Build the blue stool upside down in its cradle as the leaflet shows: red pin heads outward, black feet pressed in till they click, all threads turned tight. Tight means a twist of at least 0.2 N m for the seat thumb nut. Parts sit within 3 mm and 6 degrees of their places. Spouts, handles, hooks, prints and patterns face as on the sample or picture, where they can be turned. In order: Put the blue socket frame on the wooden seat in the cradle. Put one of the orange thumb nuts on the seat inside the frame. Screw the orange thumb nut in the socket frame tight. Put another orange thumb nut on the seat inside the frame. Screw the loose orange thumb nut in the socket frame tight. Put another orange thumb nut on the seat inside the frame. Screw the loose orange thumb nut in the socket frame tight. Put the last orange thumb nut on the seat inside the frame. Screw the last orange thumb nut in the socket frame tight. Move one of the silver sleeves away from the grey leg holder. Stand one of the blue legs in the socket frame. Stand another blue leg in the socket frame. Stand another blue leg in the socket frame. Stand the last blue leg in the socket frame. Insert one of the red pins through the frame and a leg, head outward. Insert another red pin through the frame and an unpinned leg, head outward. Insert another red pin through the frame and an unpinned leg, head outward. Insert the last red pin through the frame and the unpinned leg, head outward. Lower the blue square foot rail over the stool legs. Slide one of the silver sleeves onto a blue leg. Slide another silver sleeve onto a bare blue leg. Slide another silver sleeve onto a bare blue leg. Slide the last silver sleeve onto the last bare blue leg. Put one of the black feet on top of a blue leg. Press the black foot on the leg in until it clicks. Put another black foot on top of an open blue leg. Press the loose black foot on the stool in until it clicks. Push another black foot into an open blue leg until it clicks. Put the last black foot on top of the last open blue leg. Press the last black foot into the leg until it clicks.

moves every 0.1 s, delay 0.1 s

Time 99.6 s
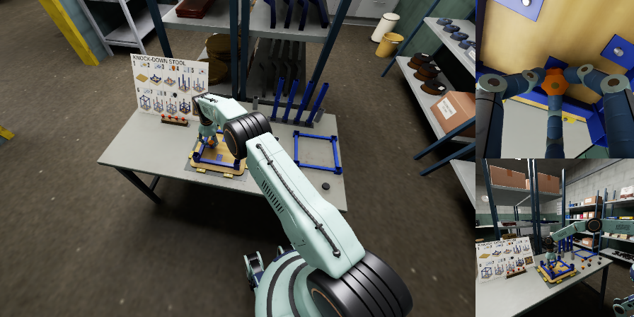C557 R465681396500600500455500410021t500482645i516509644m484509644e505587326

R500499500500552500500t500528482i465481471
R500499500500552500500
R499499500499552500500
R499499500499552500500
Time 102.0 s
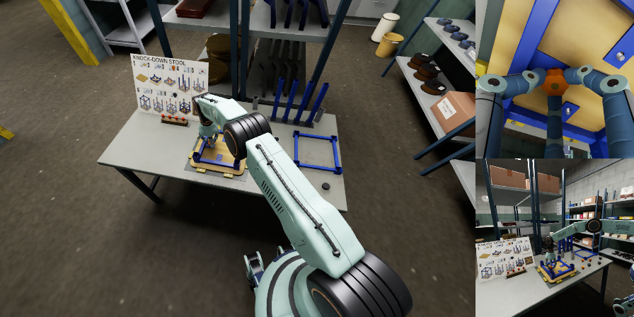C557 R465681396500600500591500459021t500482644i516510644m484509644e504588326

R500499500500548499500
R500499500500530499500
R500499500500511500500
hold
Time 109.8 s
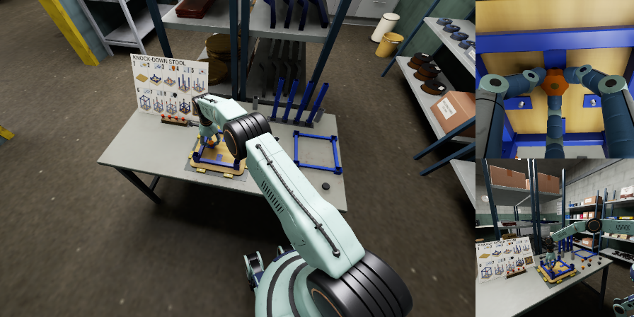C557 R464681396501600500583499556021t500482646i516509646m484509646e504588326

R500499500500554500500
R500499500500553500500
R500499500500553500500
R500499500499553500500
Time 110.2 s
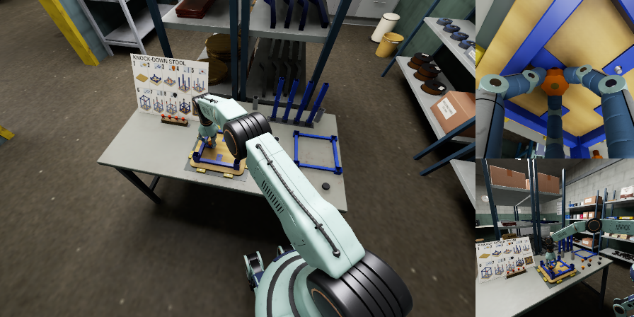C557 R464681396500600500598500480021t500482646i516509646m484509645e504588326

R500499500499553499500
R500499500500549499500
R500499500500531500500
R500499500500512500500
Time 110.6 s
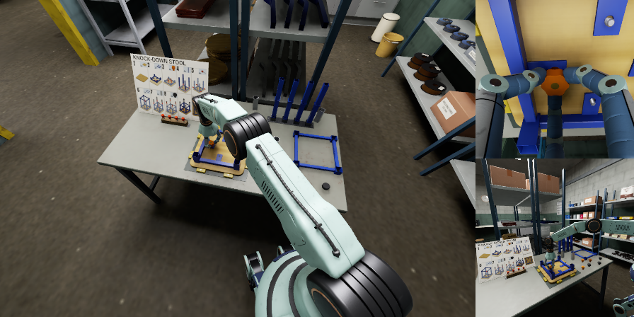C557 R465681396500600500565500424021t500482646i516509646m484509645e505588326

Rt500522487i473483480m525484482
Rt500517491i479486486m519488488
hold
Rt500518491m520487488
Ri478486485
R500498500
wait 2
R500498500500499500500t500510496i489492494m511493495
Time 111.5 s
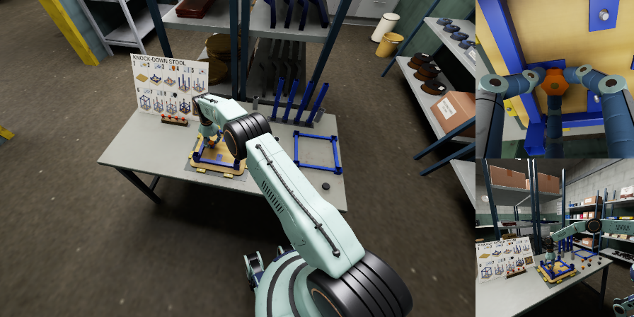C557 R465681396500600500564500423021t500481646i516509646m484509646e504588326

R500498500500498500500t500499500i499500500m501500500
R500499500500494500500t500498500i502501500m498501500
R500499500500487500500t500496500i503502500m497502500
R500500500500471501500t500493500i507503500m494504500
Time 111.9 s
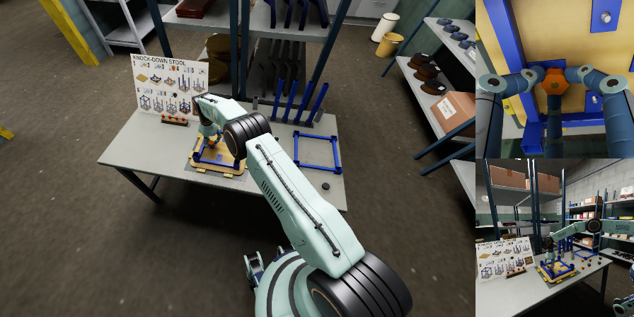C557 R465681396500600500571500430027t500478646i518511646m481510646e504588326

R500500500500456501500t500493500i507504500m494504500
R500500500500448500500i505503500
R500500500500448500500
R500500500500448501500
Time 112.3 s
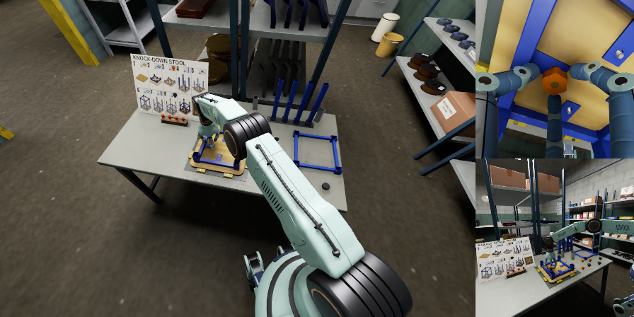C557 R464681396501600500600499494041t500472646i525514646m476514646e504588326

R500500500500448501500
R500500500501448501500
R500500500501447501500
R500500500500447500500
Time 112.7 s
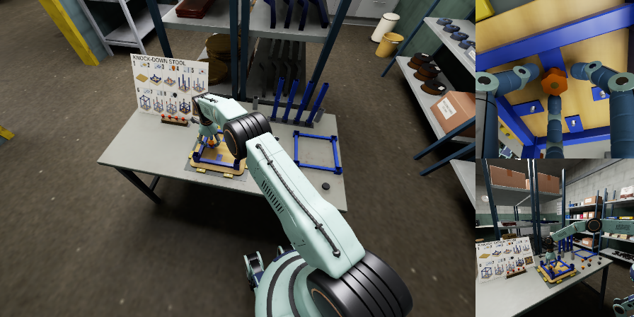C557 R464681396500600500574500567041t500472646i525514646m475514646e505587326

R500501500500448500500
R500501500500448500500
R500499500500448500500
R500500499500447500500
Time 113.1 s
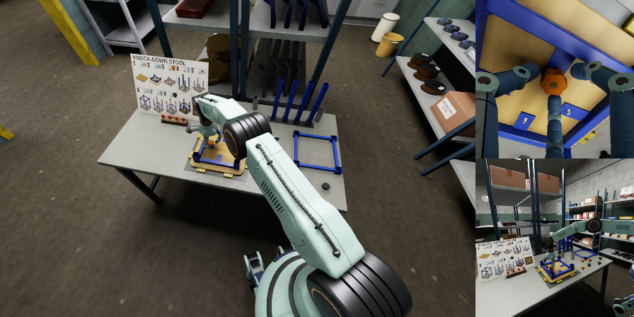C557 R464681396500600500505500600041t500472646i525514646m475514646e504588326

R500500500500447501500
R500500500500448501500
R500500500500448500500
R500500500500447500500
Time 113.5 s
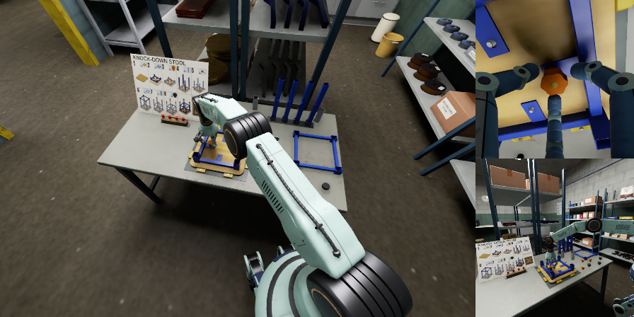C557 R464681396500600500433500574041t500472646i525514646m475514646e504588326

R500500500500447500500
R500500500500447501500
R500500500500447501500
R500500500501448501500
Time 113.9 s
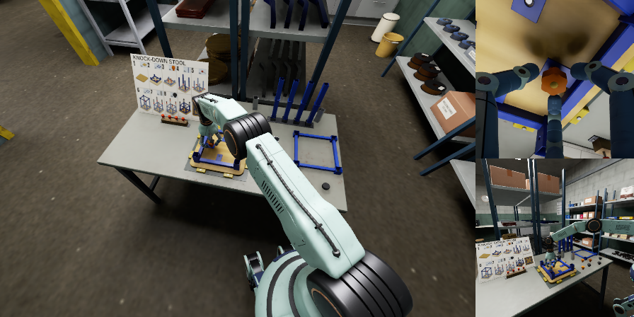C557 R464681396500600500400500503041t500472646i525514646m475514646e505588326

R500500500501447500500
R500500500500447500500
R500500500500447500500
R500500500500448500500
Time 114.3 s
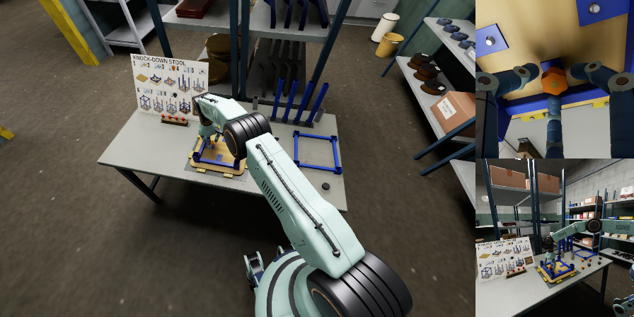C557 R464681396500600500427500431041t500472646i525514646m475514646e505588326

R500499500500451501500
R500500500500470501500
R500500500501489500500
hold
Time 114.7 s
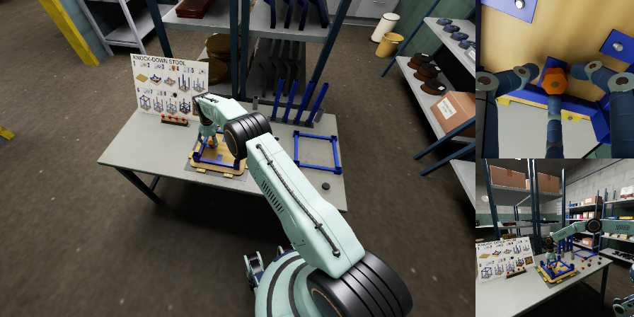C557 R464681396500600500467500406041t500472646i525514646m475514646e504588326

hold
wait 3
R500501500
hold
hold
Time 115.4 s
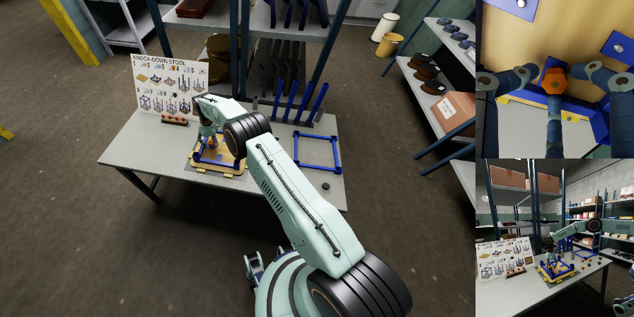C557 R464681396500600500467500406041t500472646i525514646m475514646e504588326

hold
R501500500t500511500i490494500m510494500
R501499500500501500500
Rt500506500i495497500m505498500
R500500500500502500500t500508496i489494494m511494494
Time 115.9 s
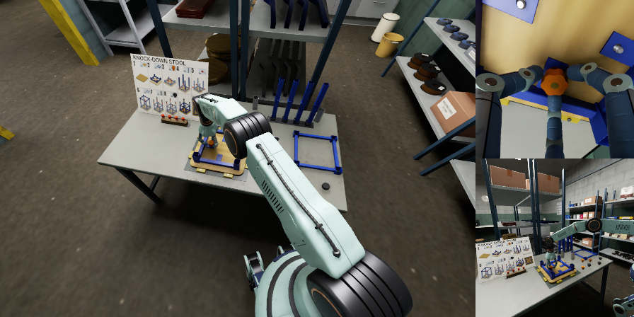C557 R465681396500600500466500406025t500480647i518510647m482510647e505587326

R500501500499506500500t500518491i478487486m523487486
R500500500500512500500t500521488i474485482m526484482
R500499500500528500500t500519490i476487485m524485484
R500499500500544500500t500519489i476486484m524485483
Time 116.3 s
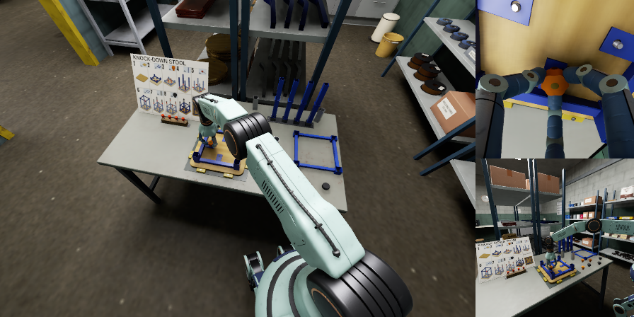C557 R465681396500600500452500412021t500481646i516509645m484510646e505588326

R500499500500552500500t500521488i474485482m526484481
R500499500500553499500t500524486i470483478m530482477
R500499500499552499500t500527483i467481473m533480473
R500499500499553500500t500529482i465480471m534479471
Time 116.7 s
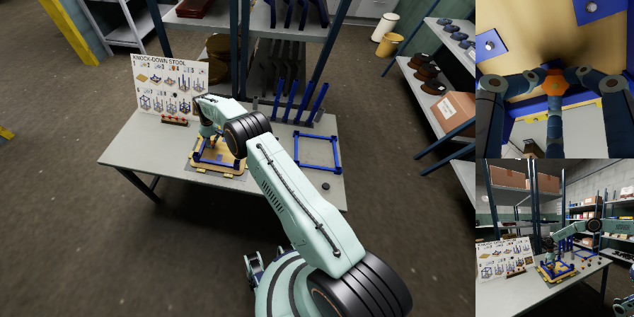C557 R465681396500600500405500469021t500482645i516509645m484510645e505588326

R500499500500553500500
R500499500500553500500t500528482
R500499500500553500500i465481472
R500499500500552499500
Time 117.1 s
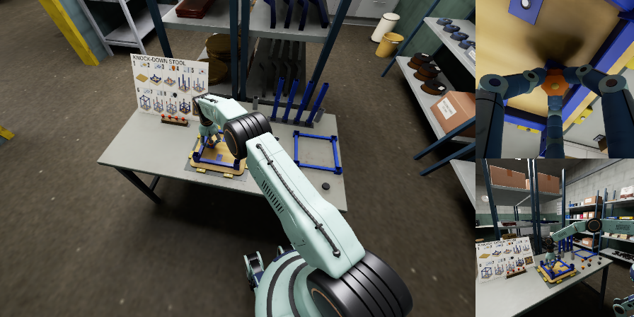C557 R465681396500600500411500546021t500482645i516509645m484509645e505587326

R500499500500553499500
R500499500500553500500
R500499500500553500500
R500499500499552500500
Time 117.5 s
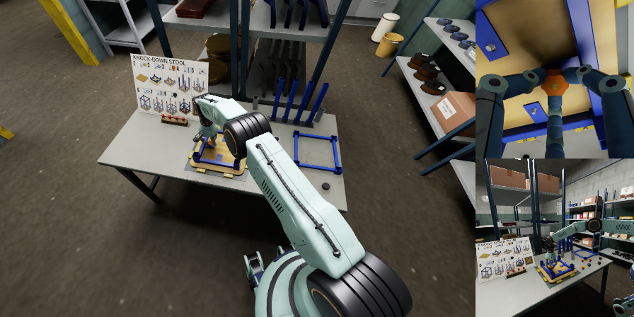C557 R465681396500600501470499595021t500482645i516509645m484509645e504587326

R500499500499553500500
R501499500500553499500
R501499500500554499500
R500499500500552500500
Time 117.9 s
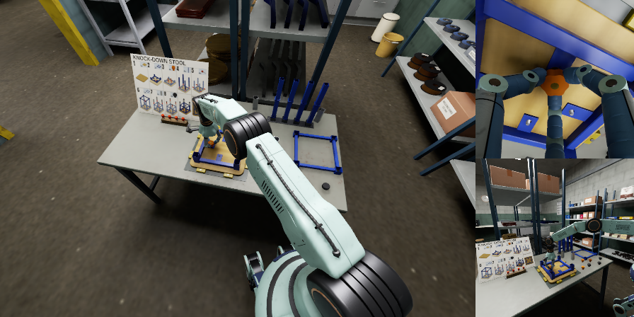C557 R465681396500600500547500588021t500482645i516509645m484509645e504588326

R500499500500553500500
R501499500500553500500
R501499500499554500500
R500499500499553500500
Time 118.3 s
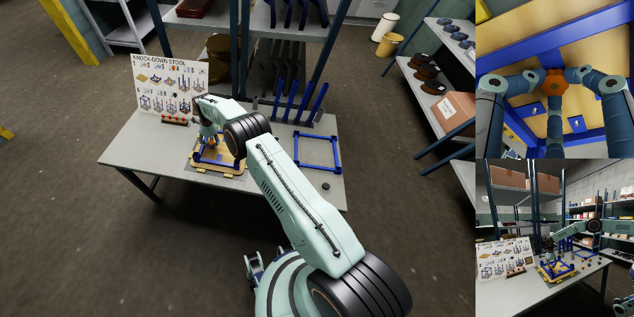C557 R465682396500600500596500528021t500482645i516509645m484509645e505588326

R500499500500552499500
R500499500500553499500
R501499500500553500500m534478471
R501499500500550500500
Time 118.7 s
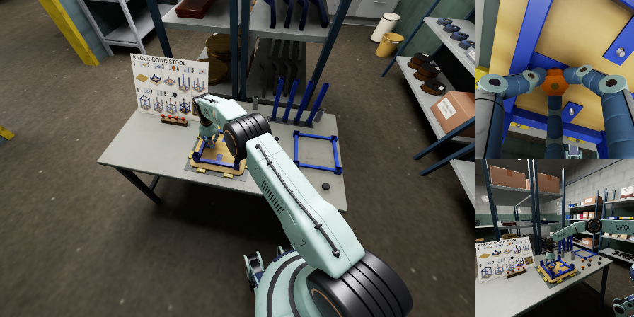C557 R465682396500600500588500452021t500482645i516509645m484509645e505588326

R500499500499531500500
R500499500499511500500
R500499500500502500500t500526484i468482475m532480474
Rt500521489i475485483m526483482
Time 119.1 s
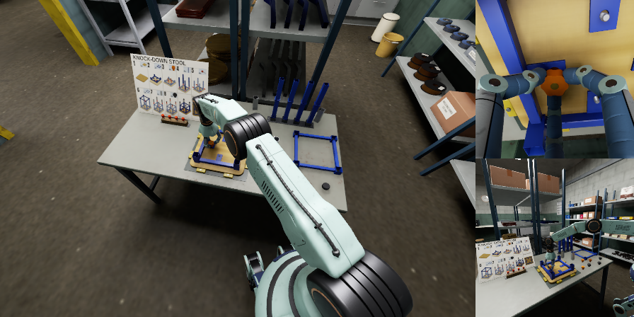C557 R465682396500600499564500423021t500482645i515509645m483509645e505588326

Rt500520489i476486484m525484483
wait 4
R500498500
hold
hold
Rt500511495i487492493m514491493
R500499500500498500500t500499500i499500500m501500500
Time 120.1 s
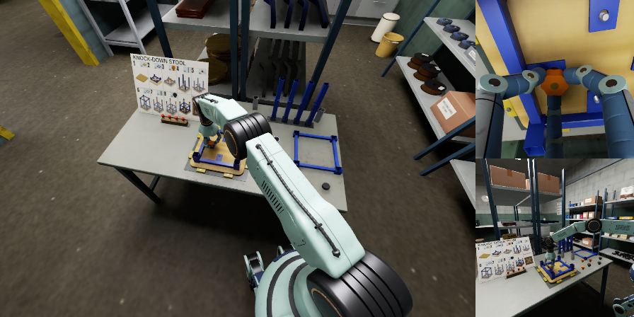C557 R465681396500600500564500423021t500481645i516509645m483509646e505588326

R500499500500494500500t500498500i502501500m498501500
R500499500500487500500t500496500i503502500m497502500
R500500500500471500500t500493500i507503500m494504500
R500500499500456500500t500493500i507503500m494504500
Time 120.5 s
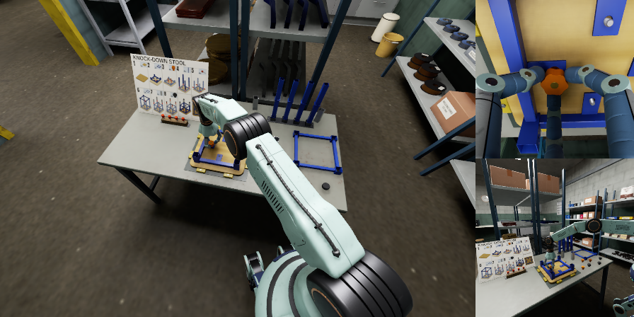C557 R465681396500600500580500440030t500476646i519512646m479511646e504588326

R500500499500449501500t500495501m496503500
R500500500500447501500i503502501
R500500500500447501500
R500500500500447501500
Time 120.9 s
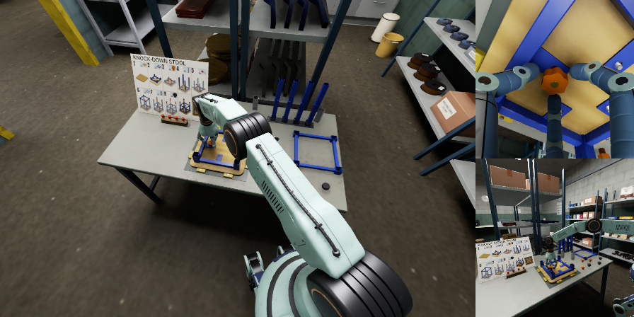C557 R465681396500600500599500514041t500471647i525514647m475514646e504588326

R500500500501447500500
R500500500501448500500
R500500500500447501500
R500500500500447501500
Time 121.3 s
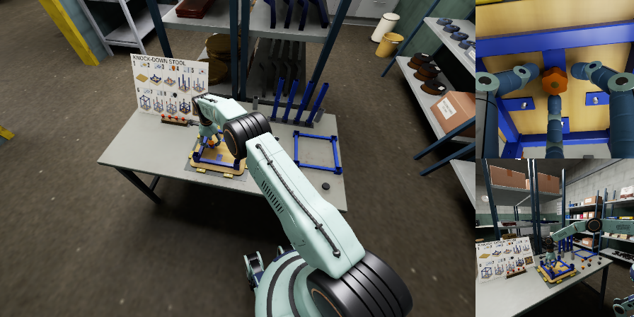C557 R465681396500600500559500580041t500471647i525515647m475514646e505587326

R500500500500448500500
R500500500500448500500
R500501500500447500500
R500500500500447501500
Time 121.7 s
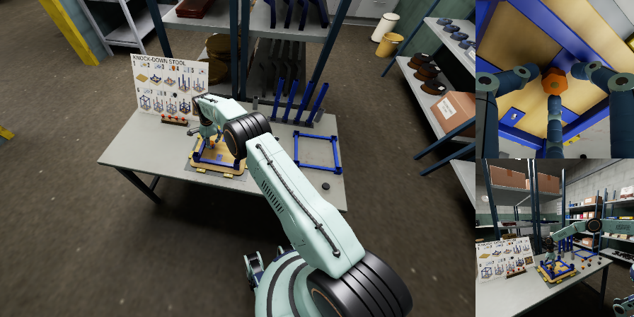C557 R465681396500600500485500599041t500471647i525515647m475514646e504588326

R500500500500448501500
R500500500500447500500
R500500500500447500500
R500500500500447500500
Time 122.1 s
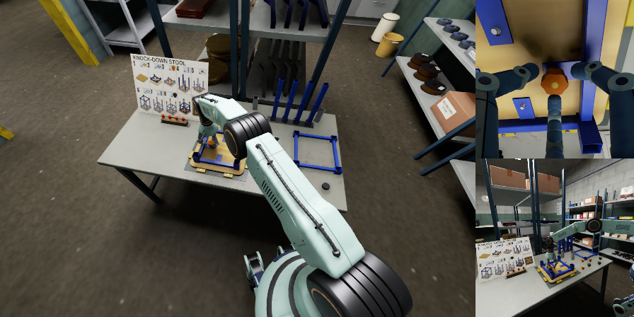C557 R464681396500600500419500559041t500471647i525515647m475514646e504588326

R500500500501447501500
R500500500500447501500
R500499500500447500500
R500500500500448500500
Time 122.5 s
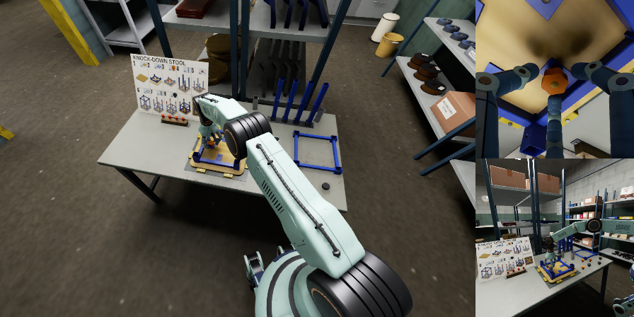C557 R465681396500600500401500484041t500471647i525515647m475514646e505588326

R500500500500447501500
R500500500500447501500
R500500500501447501500
R500500500501452500500
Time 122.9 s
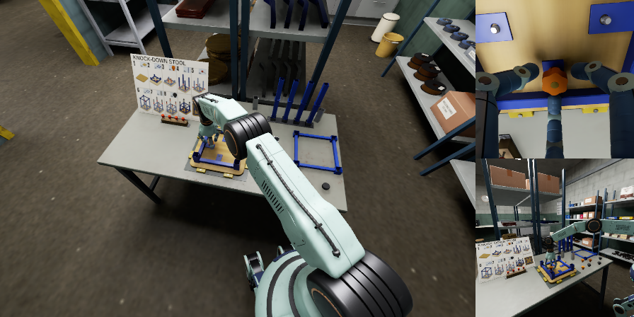C557 R464681396500600500442499418041t500471647i525515647m475514646e505588326

R500500500500469500500
hold
hold
hold
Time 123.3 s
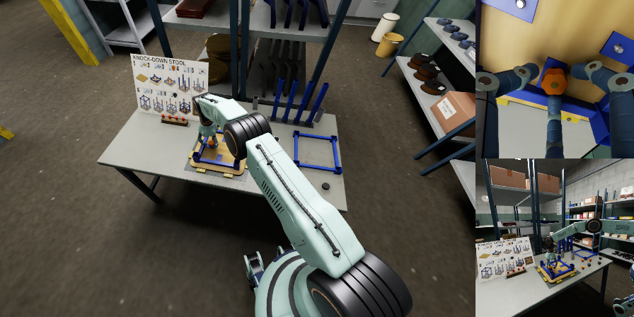C557 R464681396500600499467499406041t500471647i525515647m475514646e505588326

Rt500512500i489494500m510495500
hold
Rt500504499i495497498m504498499
R500500500500502500500t500513493i483490490m516491491
R500500500500506500500t500519489i477486484m523486485
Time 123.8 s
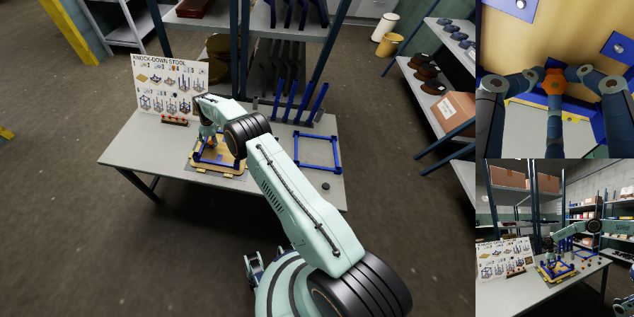C557 R465681396500600499466499406025t500479647i518511647m482511646e505588326

R500500500500513500500t500524487i471483480m529483480
R500499500500529500500t500529482i465480472m534480472
R500499500500544499500t500530481i464480470m535479471
R500499500500551499500
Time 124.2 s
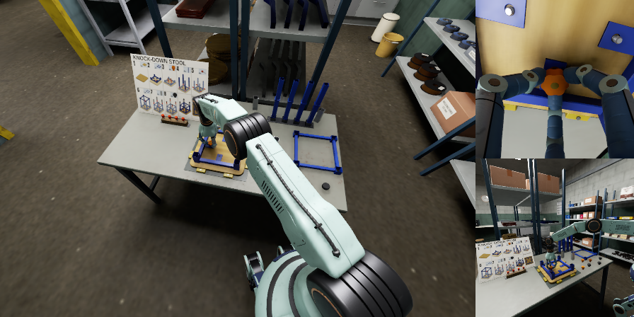C557 R465682396500600500438500422021t500482645i516509645m485510645e505588326

R500499500500552500500
R500499500500553500500
R500499500500553500500
R500499500500552499500
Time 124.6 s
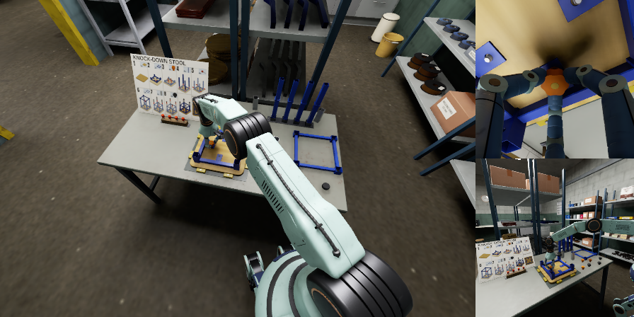C557 R465682396500600500401500489020t500482645i516509645m485510645e505587326

R500499500499553499500
R500499500499553500500
R500499500500552500500
R500499500500553500500
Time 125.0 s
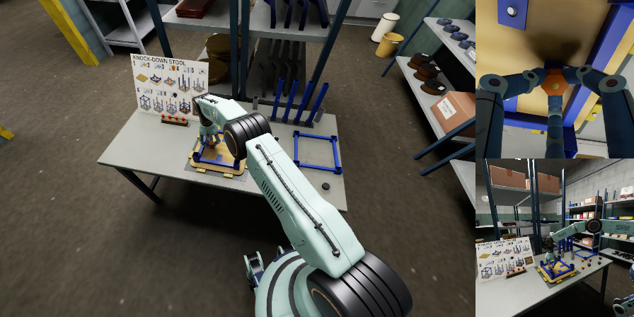C557 R465682396500600500422500562020t500482645i516509645m485509645e505588326

R500499500500554499500
R500499500500553499500m534478470
R500499500500553500500
R500499500500552500500
